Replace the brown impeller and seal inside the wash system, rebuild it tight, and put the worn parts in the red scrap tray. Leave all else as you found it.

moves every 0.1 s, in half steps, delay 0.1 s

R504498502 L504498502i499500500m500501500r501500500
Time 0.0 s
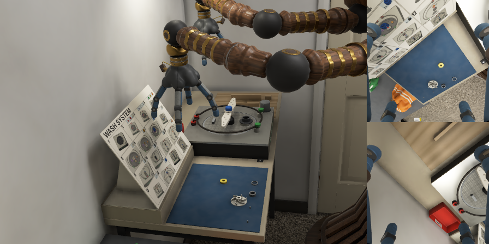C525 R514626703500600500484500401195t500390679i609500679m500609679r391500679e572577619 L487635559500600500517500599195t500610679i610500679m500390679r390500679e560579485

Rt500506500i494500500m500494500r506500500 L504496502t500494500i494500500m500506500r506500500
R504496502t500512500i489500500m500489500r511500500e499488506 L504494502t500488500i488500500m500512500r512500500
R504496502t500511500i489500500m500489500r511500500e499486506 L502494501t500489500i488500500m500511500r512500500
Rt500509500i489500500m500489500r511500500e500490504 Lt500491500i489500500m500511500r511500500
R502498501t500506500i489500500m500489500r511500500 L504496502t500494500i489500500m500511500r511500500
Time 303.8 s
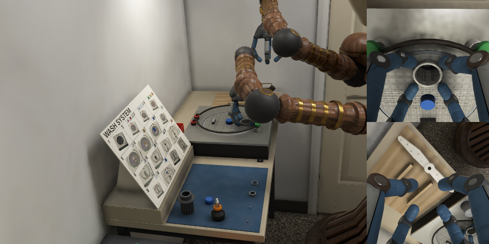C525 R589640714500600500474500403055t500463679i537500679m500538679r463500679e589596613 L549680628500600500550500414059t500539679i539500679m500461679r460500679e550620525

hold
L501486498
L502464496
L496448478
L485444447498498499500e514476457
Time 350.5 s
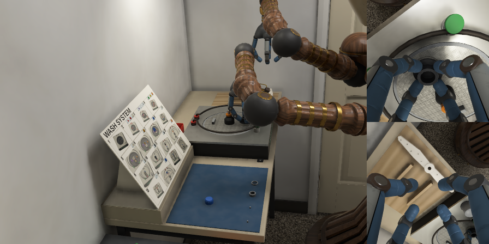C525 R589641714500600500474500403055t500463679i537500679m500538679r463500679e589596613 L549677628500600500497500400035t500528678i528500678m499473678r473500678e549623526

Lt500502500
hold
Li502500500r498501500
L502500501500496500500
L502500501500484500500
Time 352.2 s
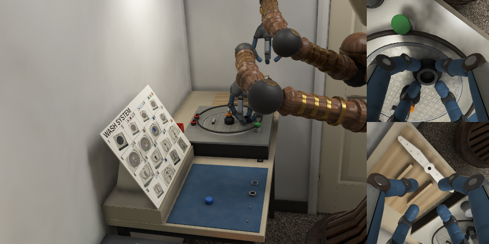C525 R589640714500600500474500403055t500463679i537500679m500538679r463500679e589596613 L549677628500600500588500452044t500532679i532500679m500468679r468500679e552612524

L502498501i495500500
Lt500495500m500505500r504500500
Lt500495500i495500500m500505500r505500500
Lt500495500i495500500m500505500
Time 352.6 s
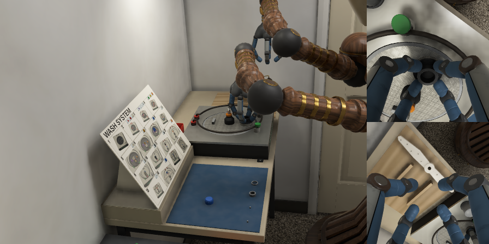C525 R589640714500600500474500403055t500463679i537500679m500538679r463500679e589596613 L549677628500600500588500452035t500527679i528500679m500472679r472500679e552612524

Lt500499500i499500500m500501500r501500500
Lt500491495i488500494m500512494r512500494
Lt500483490i476500486m500524486r523500487
Lt500477486i469500480m500532480r531500481
Lt500479487m500531481
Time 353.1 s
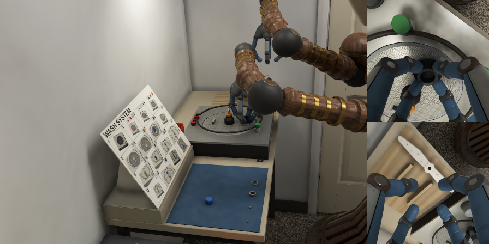C525 R589641714500600500474500403055t500463679i537500679m500538679r463500679e589596613 L549677628500600500588500452032t500525679i526500679m500474679r474500679e552612524

L500498500500506500500t500479488i470500482r529500482
L500498500500520500500
L500498500500544500500
L500498500500574500500e490526506
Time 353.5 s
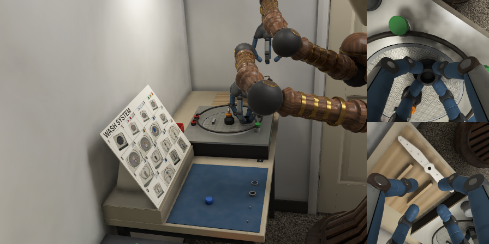C525 R589640714500600500474500403055t500463679i537500679m500538679r463500679e589596613 L549677628500600500584500446030t500524678i525500678m500475678r475501678e552613525

L500498500499578502500
L500498500499558502500
L500496500500540500500i472504483m504530482r529496482
L500496500500534500500e497510505
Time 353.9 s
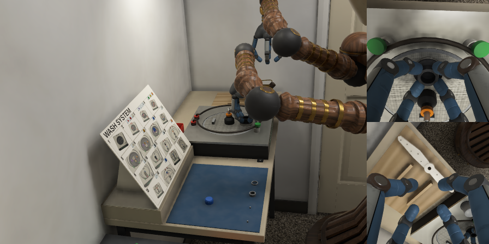C525 R589641714500600500474500403055t500463679i537500679m500538679r463500679e589595613 L549677628500600500549500413030t500524678i524498678m497475678r474503678e550618525

L500498500500534500500i472506483m507530482r530494482
L497498501500534500500
L502498501500494500500i474510484m512530482r530490482
Li474512484m514530482r530488482
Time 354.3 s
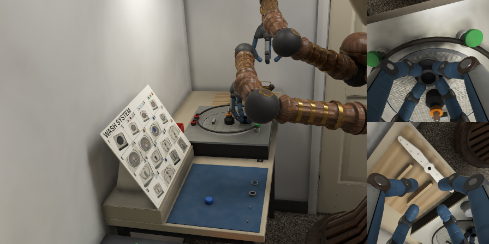C525 R589640714500600500474500403055t500463679i537500679m500538679r463500679e589595613 L549677628500600500528500404030t500525678i523494677m493475678r474506678e549621526

hold
L503498499t499479488i473511483
Lt499479488i473512483r530489482
Lt499485492i480507489m507522488r523493488
Lt500496498i494503497m503507497r507497497
Lt500501500i501500500m500499500r499500500
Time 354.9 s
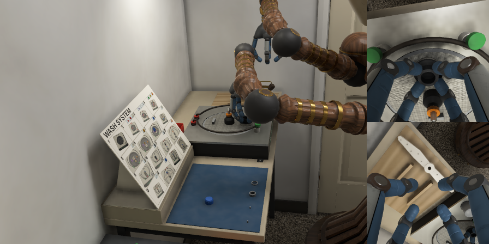C525 R589641714500600500474500403055t500463679i537500679m500538679r463500679e589595613 L549677628500600500537500407031t500525679i524496678m495475678r474504678e549620525

Lt500501500i501500500m500499500r499500500
Lt500502500i502500500m501498500r499499500
Li502501500m501498500r498499500
Lt500505500i505502500m502496500r495498500
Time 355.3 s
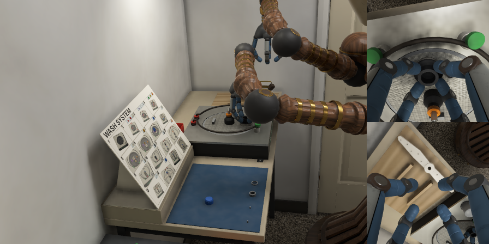C525 R589641714500600500474500403055t500463679i537500679m500538679r463500679e589595613 L549677628500600500536500407036t500527679i526496678m494472679r472505679e549620525

Li505503500m504496500r494497500
Lr496497500
Li503502501m503498500r499498500
hold
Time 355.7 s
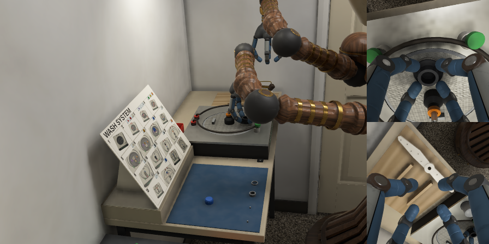C525 R589641714500600500474500403055t500463679i537500679m500538679r463500679e589595613 L549677628500600500535500406044t500532679i531498678m498468679r467502679e549620525

Lm501500500r501499500
Li500501500
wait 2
Rt500496500i503500500m500503500r496500500 L501474498e504484500
R503504499500498500500t500493500i506500500m500506500r493500500 L499450493
R503522499500486500500i506500500r494500500 L489442465
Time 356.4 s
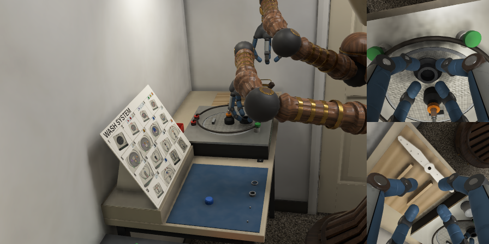C525 R589641714500600500474500403056t500462679i538500679m500538679r462500679e589595613 L549675628500600500535500406045t500532679i532500679m499468679r467500679e550619525

R500546496500474500500e497514489 L475448432
R498572492500460500500e481544490 L464460406
R497592494502448501500e481550485 L460472392e522500408
R497604496502442501500e488538484 L458480389e528506406
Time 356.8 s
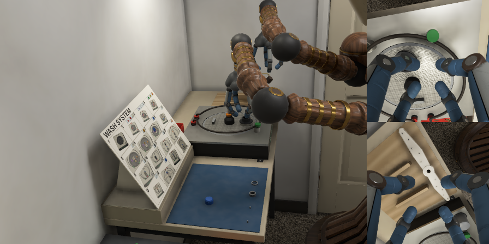C525 R589653713500600499499499400067t500456679i544500679m500543679r456500679e588599611 L543663612500600501535501406045t500532679i532500679m499468679r468500679e553615513

R500604496502440501500e480554487 L458482389e529510411
R502596496502446501500e480556491 L458486389e537498413
R501582498502456501500e489534494 L458486389e550476416
R503562499500472500500 L460486388e549484422
